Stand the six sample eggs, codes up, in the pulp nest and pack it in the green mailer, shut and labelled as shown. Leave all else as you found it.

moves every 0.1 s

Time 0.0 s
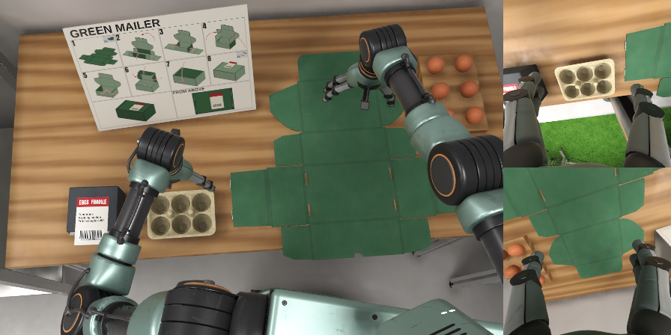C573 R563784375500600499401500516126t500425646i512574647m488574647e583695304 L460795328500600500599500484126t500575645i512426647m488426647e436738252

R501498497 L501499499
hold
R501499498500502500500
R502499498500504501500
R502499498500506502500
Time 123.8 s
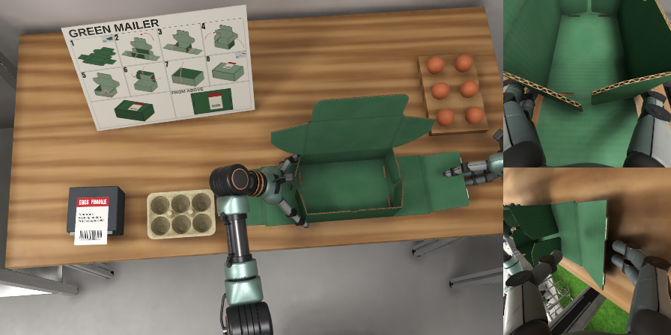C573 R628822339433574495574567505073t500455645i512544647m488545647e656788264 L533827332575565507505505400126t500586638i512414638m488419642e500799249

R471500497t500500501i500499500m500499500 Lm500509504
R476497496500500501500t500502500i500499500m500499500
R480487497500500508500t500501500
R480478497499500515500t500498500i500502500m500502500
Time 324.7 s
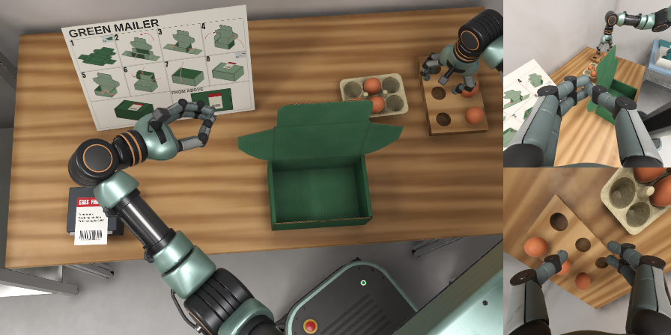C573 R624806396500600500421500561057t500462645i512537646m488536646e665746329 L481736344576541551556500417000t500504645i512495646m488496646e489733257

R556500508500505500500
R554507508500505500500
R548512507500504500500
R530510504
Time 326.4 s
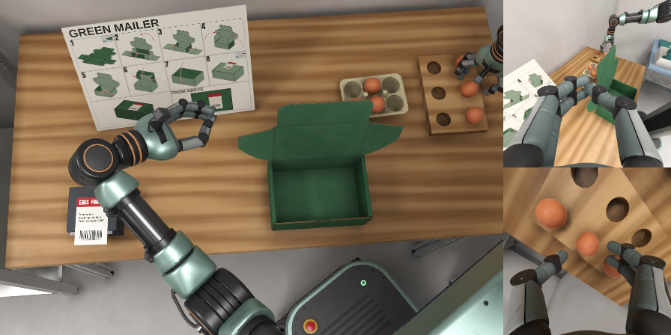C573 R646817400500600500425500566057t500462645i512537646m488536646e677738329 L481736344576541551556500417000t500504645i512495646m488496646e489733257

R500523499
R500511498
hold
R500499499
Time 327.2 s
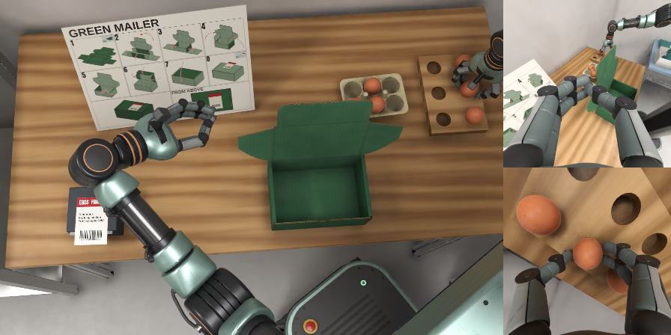C573 R646823400500600500425500566040t500471645i512529647m488528646e673742328 L481736344576541551556500417000t500504645i512495646m488496646e489733257

Rt500503500i500497500m500498500
Rt500506499i500495499m500497500
R500497499
R500491499t500506499i500494499m500495500
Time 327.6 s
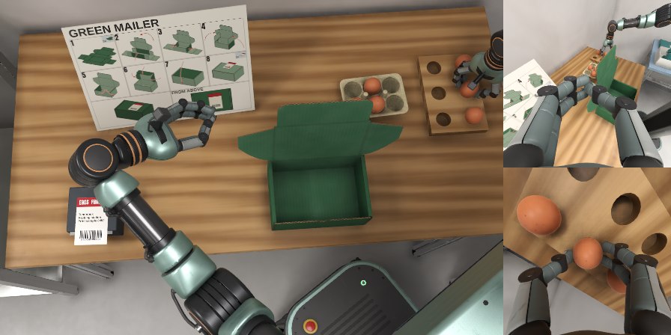C573 R646823400500600500425500566037t500473645i512528647m488526646e673742328 L481736344576541551556500417000t500504645i512495646m488496646e489733257

R500482499i500493499m500495499
R499467499500501500500t500506499
R495456499500503500500
R481456499500505500500t500507498
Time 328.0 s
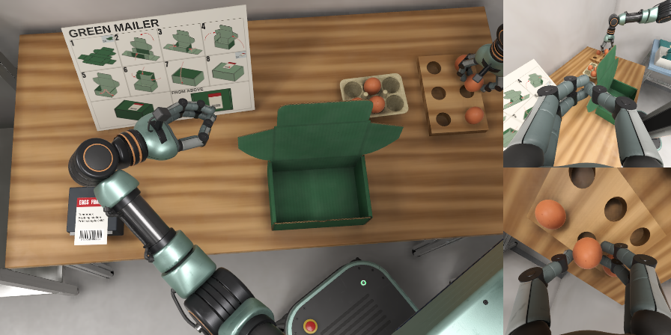C573 R645811400500600500426500568036t500473646i512527647m488525646e679736330 L481736344576541551556500417000t500504645i512495646m488496646e489733257

R467468499500505500500
R454481501500504500500
R449492502500504500500
R446498502500505500500
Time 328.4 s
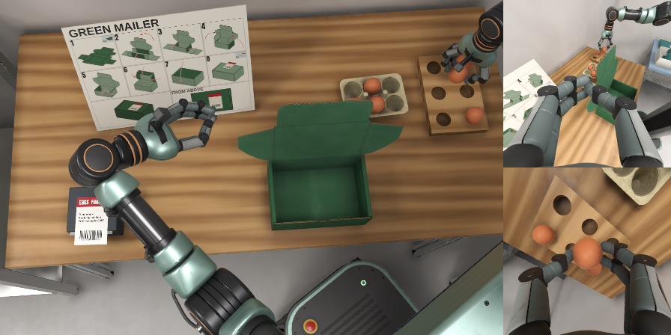C573 R631803400500600500430500572036t500473645i512527647m488525646e669741332 L481736344576541551556500417000t500504645i512495646m488496646e489733258

R447499501500505500500
R447499501500504500500
R449500501500504500500
R451507501500504500500
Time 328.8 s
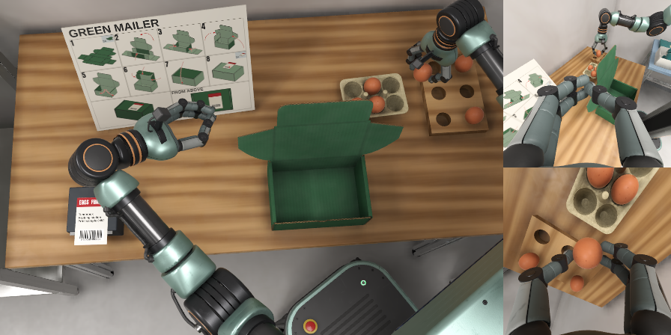C573 R607803402500600500436500577036t500473645i512527647m488525646e647750333 L481736344576541551556500417000t500504645i512495646m488496646e489733257

R457514500501504500500
R474511499501503500500
R491503499
hold
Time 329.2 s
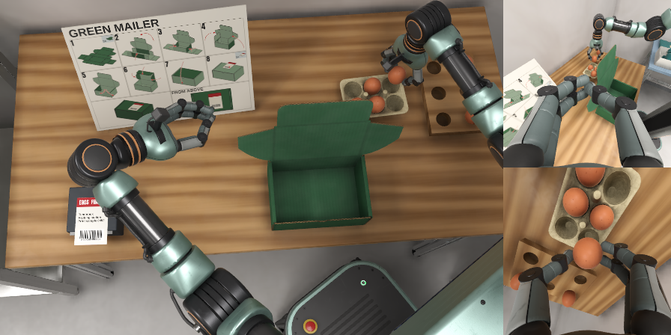C573 R594807402501600500439500579036t500473645i512527647m488525646e635752333 L480736344576541551556500417000t500504645i512495646m488496646e489733257

hold
R502499499
hold
hold
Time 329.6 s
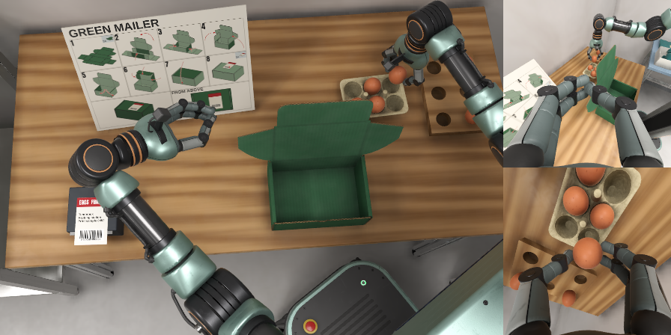C573 R595807402500600500439500579036t500473645i512527647m488525646e635752333 L481736344576541551556500417000t500504645i512495646m488496646e489733257

R501499500
hold
R501499499
hold
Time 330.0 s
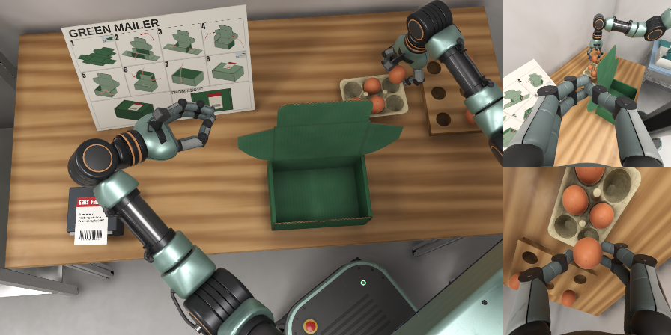C573 R595807402500600500439500579036t500473645i512527647m488525646e635751333 L481736344576541551556500417000t500504645i512495646m488496646e489733257

hold
R500508500500499500500
R500518501500497500500
R500523501500496500500
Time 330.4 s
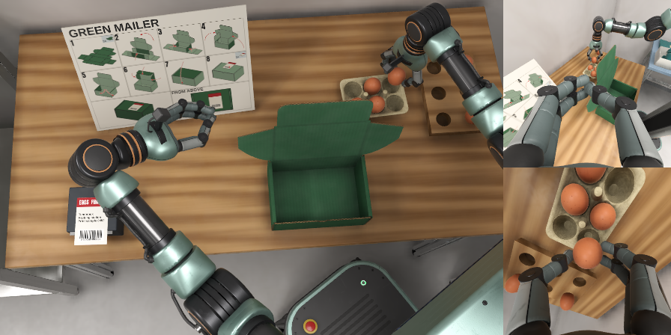C573 R595811403500600500438500578036t500473645i512527647m488525646e634752333 L481736344576541551556500417000t500504645i512495646m488496646e489733257

R500523501500497500500
R500521500
R500517499t500505499i500495499m500497499
R501509499t500502500i500498500m500499500
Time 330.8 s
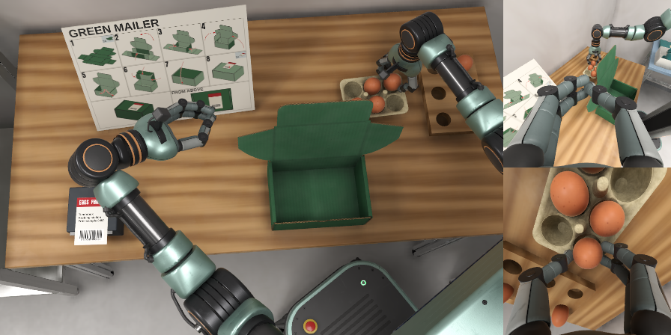C573 R595821403500600499436501577036t500473645i512528647m488525646e631751333 L481736344576541551556500417000t500504645i512495646m488496646e489733257

R501502499t500499500i500501500m500501500
Rt500498500i500502500m500503500
Rt500497500i500504500m500504501
Rt500496500i500505500m500505501
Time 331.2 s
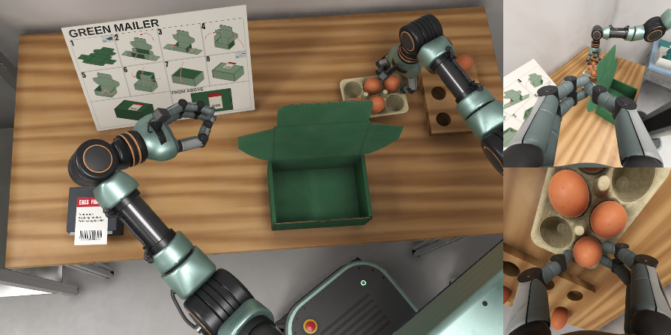C573 R595821403500600500436500577040t500471646i512530647m488526646e631752333 L481736344576541551556500417000t500504645i512495646m488496646e489733257

Ri500503500m500506501
Rm500507501
R501500499500499500500t500498500
Rt500497500m500507501
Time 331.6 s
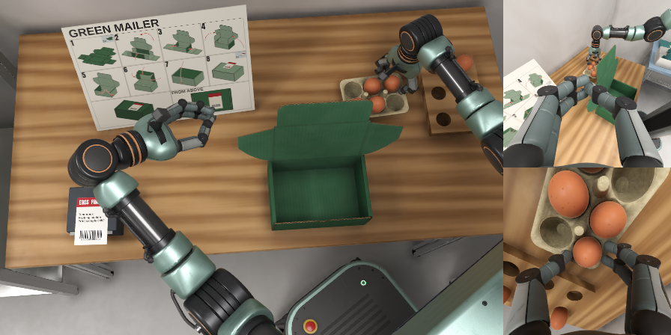C573 R595821403500600500435500576044t500469646i512532647m488529646e631752333 L481736344576541551556500417000t500504645i512495646m488496646e489733257

R501498499
R501489500m500506501
R502479499500498500500
R506469497500489500500t500500499m500500499
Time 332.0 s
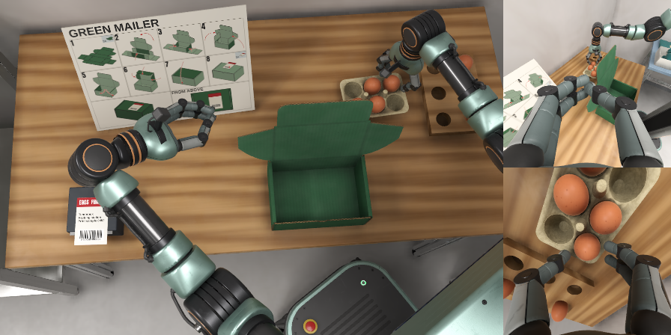C573 R595816403500600500433500574050t500466646i512532647m488535647e632752333 L481736344576541551556500417000t500504645i512495646m488496646e489733257

R511467494500478500500t500496500i500505500m500502500
R521473490500471500500
R529482487499469500500
R534492485499471500500t500498500
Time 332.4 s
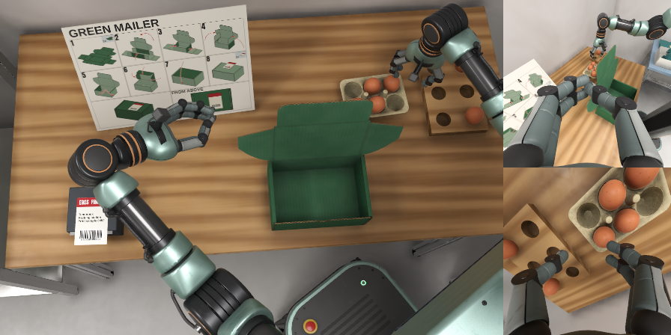C573 R604806399500600500409500542056t500463645i512537647m488536647e644752331 L481736344576541551556500417000t500504645i512495646m488496646e489733257

R536497485500471500500
R537499484500470500500
R536499484500470500500
R536499483499470500500
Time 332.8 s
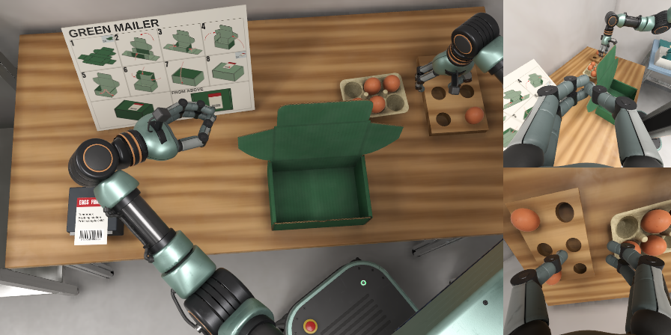C573 R619806393500600500400500501057t500462645i512537647m488536647e662748328 L481736344576541551556500417000t500504645i512495646m488496646e489733257

R536499484499471500500
R536499485500471500500
R536499484500470500500
R536500483500470500500
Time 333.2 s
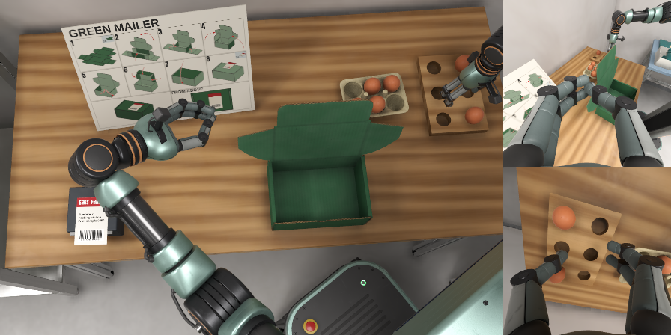C573 R634806387500600500409500459057t500462645i512537647m488536647e681737325 L481736344576541551556500417000t500504645i512495646m488496646e489733257

R535501484500471500500
R533507485500471500500
R529511487500472500500
R517509492500482500500
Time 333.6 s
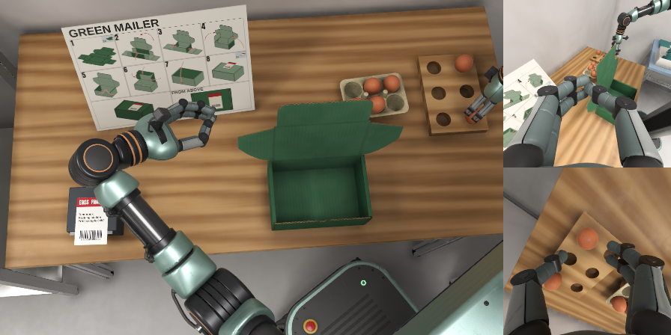C573 R646809382500600500429500430057t500462645i512537647m488536647e694722325 L481736344576541551556500417000t500504645i512495646m488496646e489733258

hold
R501499498499499500500
hold
R500499499500500500500
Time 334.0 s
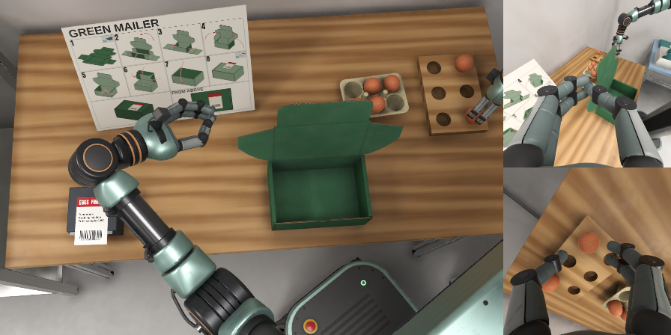C573 R647810381500600499434499425057t500462645i512537647m488536647e695720325 L481736344576541551556500417000t500504645i512495646m488496646e489733258

R500499499
R500501499
R500515499
R500529499
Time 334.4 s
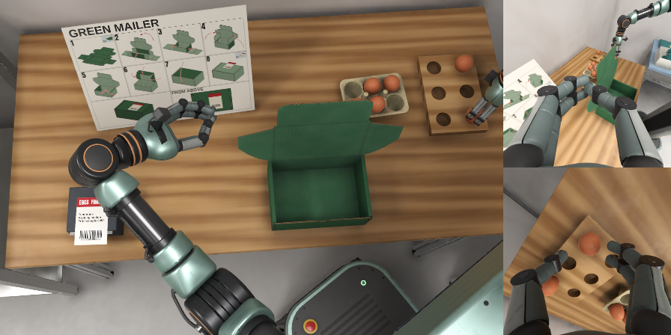C573 R647813382500600499434500425057t500462645i512537647m488536647e693724324 L481736344576541551556500417000t500504645i512495646m488496646e489733258

R499531498
R499523498
R500512498
R500503499
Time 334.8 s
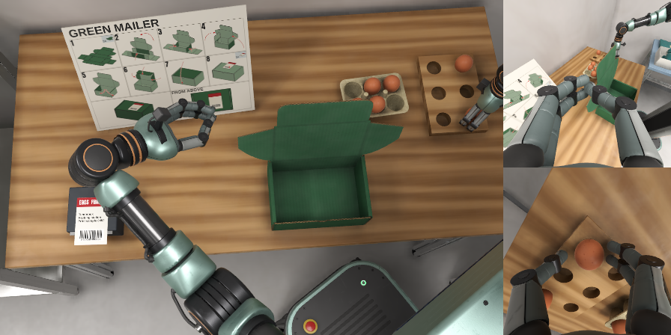C573 R647823381500600499434500425057t500462645i512537647m488536647e687735319 L481736344576541551556500417000t500504645i512495646m488496646e489733258

hold
Rt500504500i500496500m500495500
Rt500512500i500488500m500488500
Rt500512500i500488500m500487500
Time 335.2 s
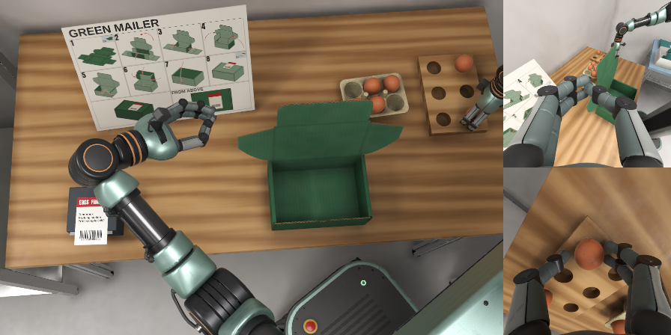C573 R647823381500600499434500425049t500466646i512533647m488532647e687736319 L481736344576541551556500417000t500504645i512495646m488496646e489733258

Rt500501499i500498499m500498499
Rt500501499i500499499m500498499
Rt500503499i500498499m500497499
R501498499t500507499i500495499m500494499
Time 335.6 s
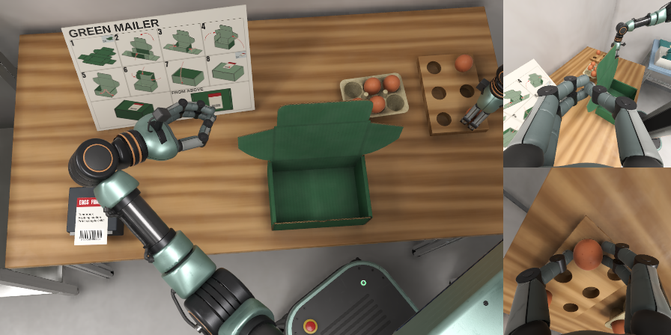C573 R647823381500600499434500425039t500472645i512528646m488528647e687736319 L481736344576541551556500417000t500504645i512495646m488496646e489733258

R501491499i500495499
R500482499t500505499i500495499m500494499
R498465500501502500500
R493453501500503500500
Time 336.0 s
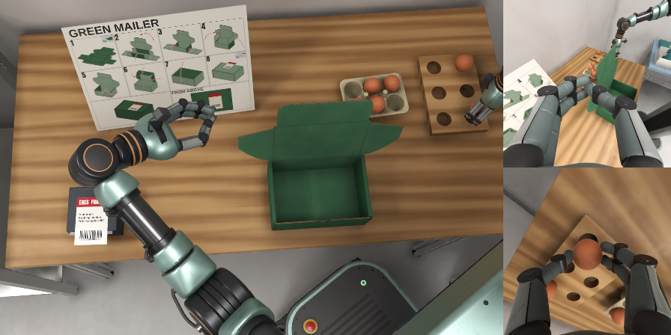C573 R646814382500600500432500426037t500473645i512527646m488526647e691729322 L481736344576541551556500417000t500504645i512495646m488496646e489733258

R478456504500504500500
R463470507500504500500t500506499
R451484511500504500500
R447494512500504500500
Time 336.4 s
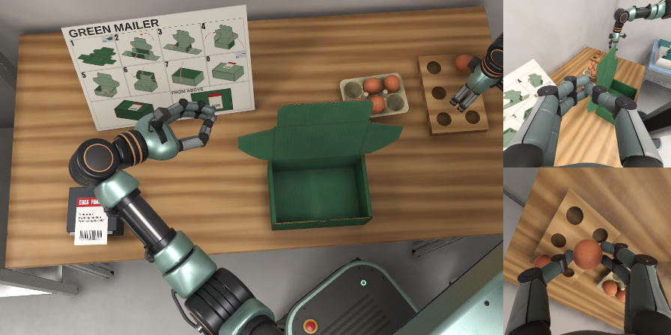C573 R631803386500600500429500430037t500473645i512527646m488526647e686732326 L481736344576541551556500417000t500504645i512495646m488496646e489733258

R444498512500504500500
R444499512500504500500
R445499511500504500500
R445499511500503500500
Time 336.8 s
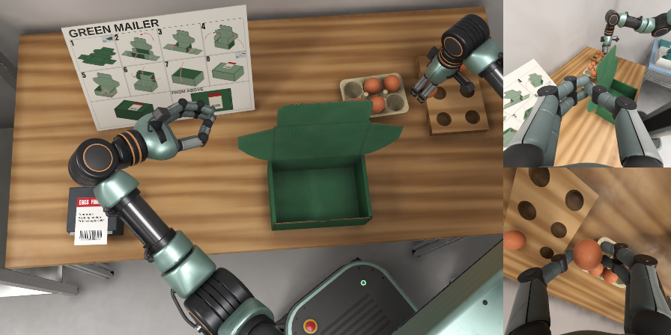C573 R608803391500600499425499434037t500473645i512527646m488526647e658751326 L481736344576541551556500417000t500504645i512495646m488496646e489733257

R444498511501503500500
R446498512501504500500
R446499512
R447500512
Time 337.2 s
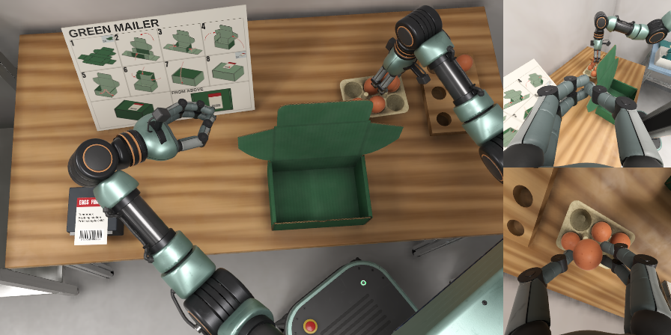C573 R584803397500600499422500437036t500473645i512527646m488526647e631754330 L481736344576541551556500417000t500504645i512495646m488496646e489733257

R449507511500499500500
R456513509501497500500
R473511505
hold
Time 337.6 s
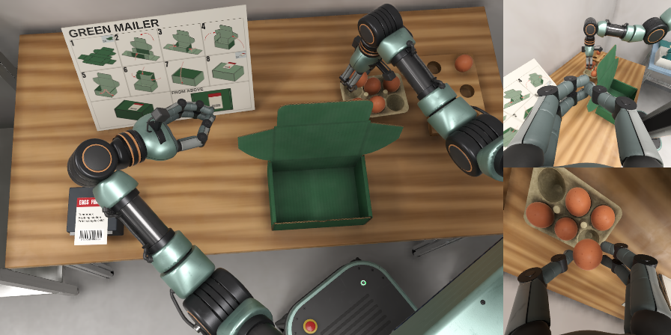C573 R569807400501600500424500435036t500473645i512527646m488526647e613749333 L480736344576541551556500417000t500504645i512495646m488496646e489733257

hold
R503499499500500501500
hold
hold
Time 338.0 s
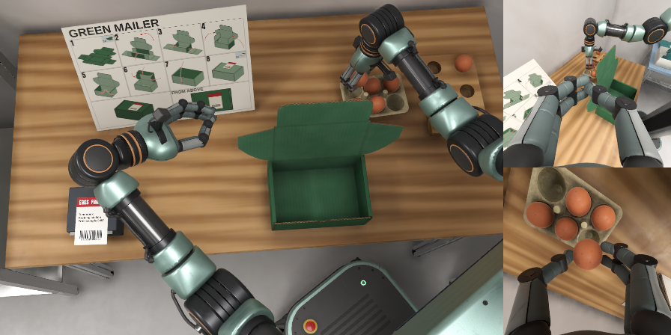C573 R570808400500600500424500435036t500473645i512527646m488526647e613749333 L481736344576541551556500417000t500504645i512495646m488496646e489733257

R500509499
R500518499500499500500
R501523498
R501521498
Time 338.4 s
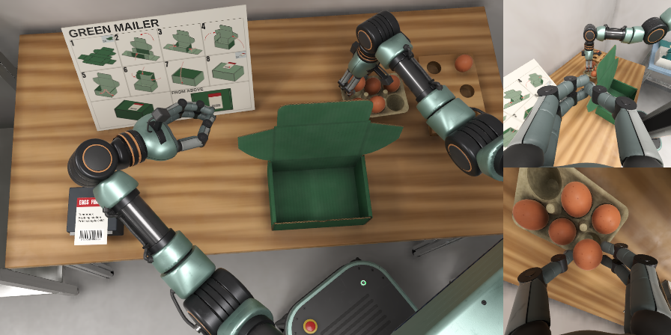C573 R569815400500600499424500435036t500473645i512527646m488526647e612748333 L481736344576541551556500417000t500504645i512495646m488496646e489733257

R501520498
R500517499t500504499i500497500m500496499
R500510499t500501500i500499500m500499500
R501503499t500499500i500501500m500501500
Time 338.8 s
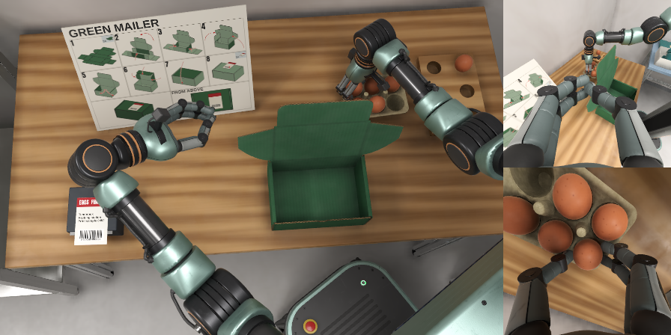C573 R569821400500600500424500435037t500472645i512527647m488527646e611748334 L481736344576541551556500417000t500504645i512495646m488496646e489733257

Rt500498500i500502500m500502500
Rt500497500i500503500m500504500
Rt500497500i500503500m500504500
Rt500497500m500504501
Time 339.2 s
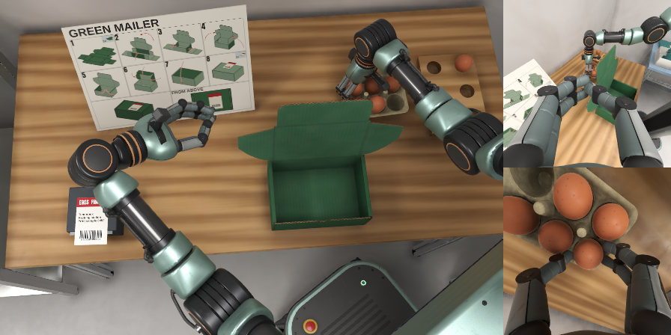C573 R569821400500600500424500435042t500470645i512530647m488528646e611748334 L481736344576541551556500417000t500504645i512495646m488496646e489733257

Rm500504501
R501498498m500505501
R501489498t500498500m500505501
R503478499m500504501
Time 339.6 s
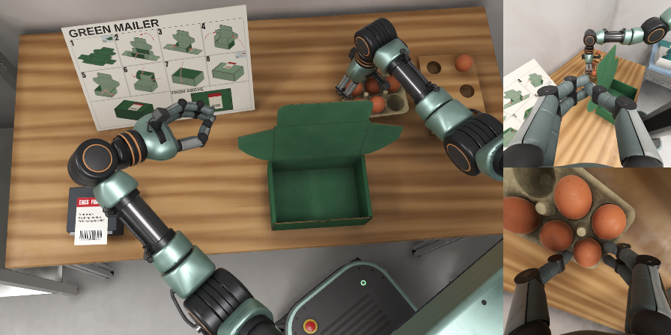C573 R569819400500600500424500435047t500468645i512531647m488533647e612748333 L481736344576541551556500417000t500504645i512495646m488496646e489733257

R513466502500499500500m500501500
R526461505500498500500t500496500i500504500m500503500
R541472509500497500500t500495500i500506500m500504499
R552486513500497500500i500505500
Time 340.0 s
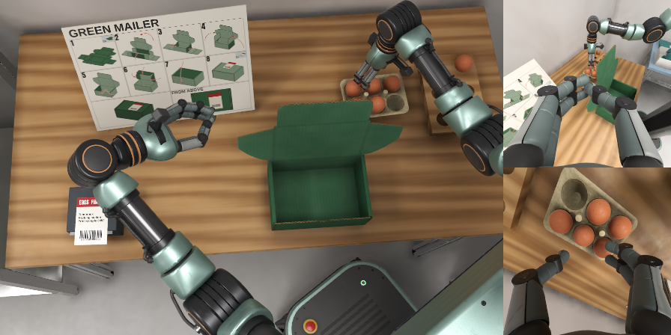C573 R581807403500600500426500432054t500464645i512535647m488536647e621750334 L481736344576541551556500417000t500504645i512495646m488496646e489733257

R557497514499497500500m500502500
R559499514
R558499513500498500500
R558499513501497500500
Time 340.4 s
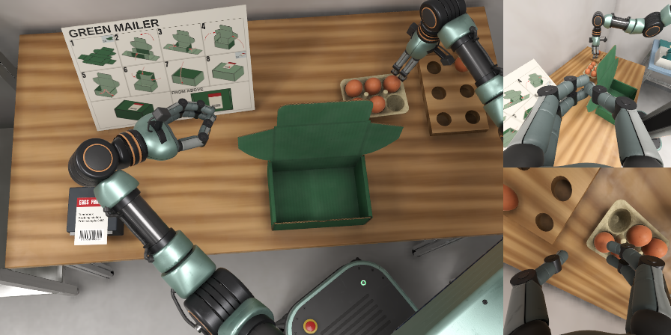C573 R602806408500600499428499430057t500463645i512536646m488537647e639748337 L481736344576541551556500417000t500504645i512495646m488496646e489733257

R557499513500497500500
R556499513500498500500
R558499514500498500500
R556500513500497500500
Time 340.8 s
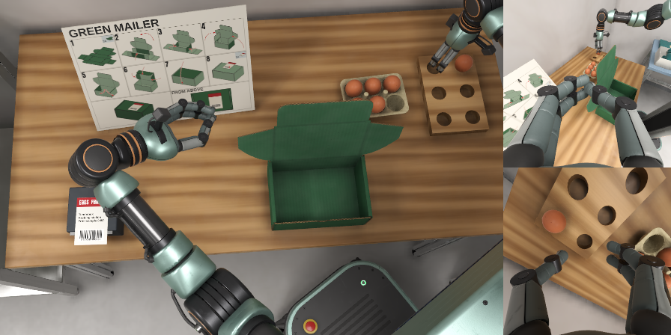C573 R629806415500600499431499427057t500463645i512536646m488537647e655742340 L481736344576541551556500417000t500504645i512495646m488496646e489733257

R553506512500497500500
R548512510
R529510505501499499500
R511503502501499499500
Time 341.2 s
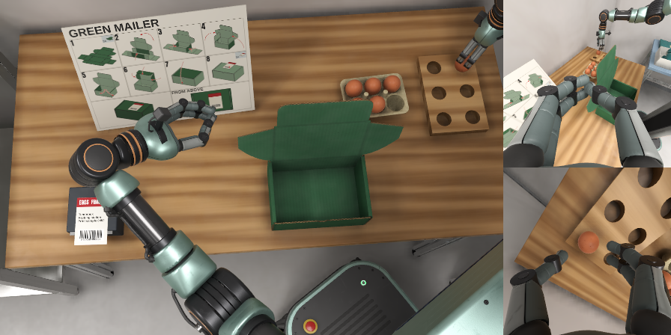C573 R645811419500600500434500425057t500463645i512536646m488537647e661737342 L481736344576541551556500417000t500504645i512495646m488496646e489733257

hold
R499498498
R499501498
R500515498
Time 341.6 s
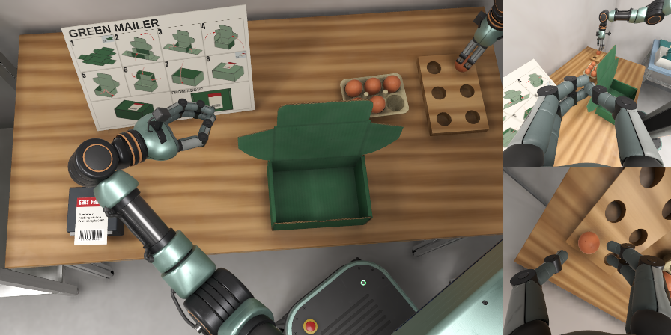C573 R645811419500600500434500425057t500463645i512536646m488537647e661738342 L481736344576541551556500417000t500504645i512495646m488496646e489733257

R501529499
R500531499
R499523500
R499511499
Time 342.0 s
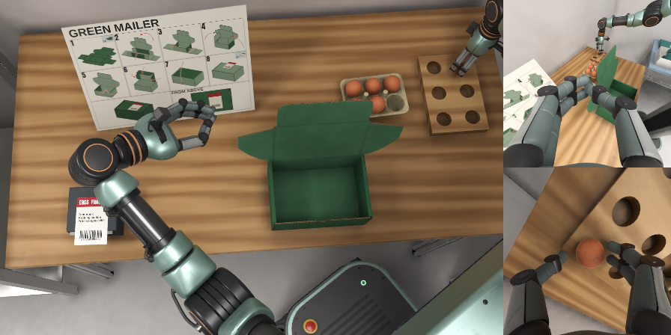C573 R645823419500600499434500425057t500463645i512536646m488537647e654739344 L481736344576541551556500417000t500504645i512495646m488496646e489733257

hold
hold
R501498498t500504500i500496500m500496500
Rt500512500i500488500m500488500
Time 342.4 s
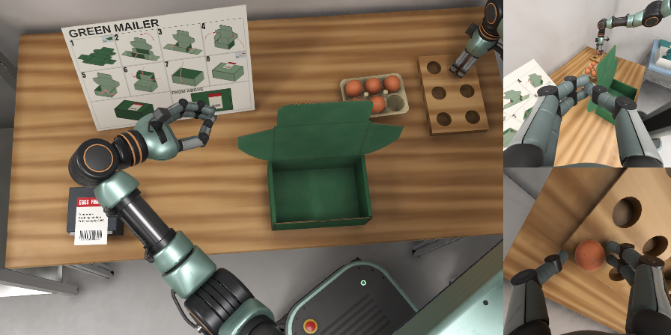C573 R645823419500600500434500425056t500463645i512536646m488537647e654739344 L481736344576541551556500417000t500504645i512495646m488496646e489733257

Ri500488500m500488500
Rt500501500i500499500m500499500
Rt500501499i500499499m500499499
Rt500503499i500498499m500498499
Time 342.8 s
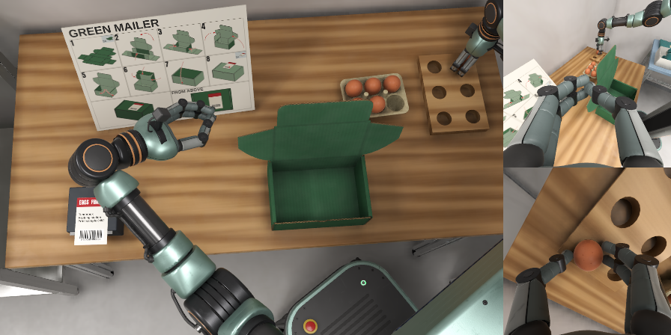C573 R645823419500600500434500425041t500471645i512529646m488530647e654739344 L481736344576541551556500417000t500504645i512495646m488496646e489733257

R500497499t500507499i500494499m500493499
R500491499m500494499
R500482499
R499466498500497500500t500506499i500495499m500495499
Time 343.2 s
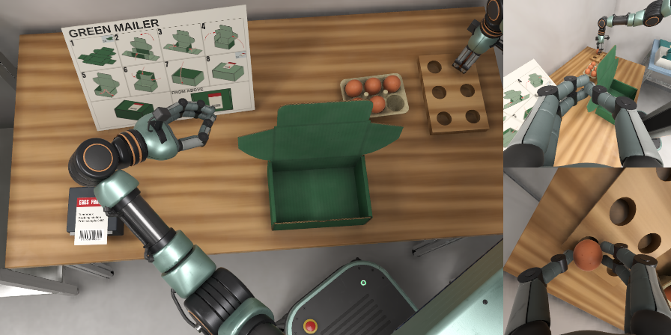C573 R645819419500600500434500425037t500473645i512527646m488528646e656739343 L481736344576541551556500417000t500504645i512495646m488496646e489733257

R494454494500495500500
R481455487500493500500
R467469478500493500500
R457484473499494500500
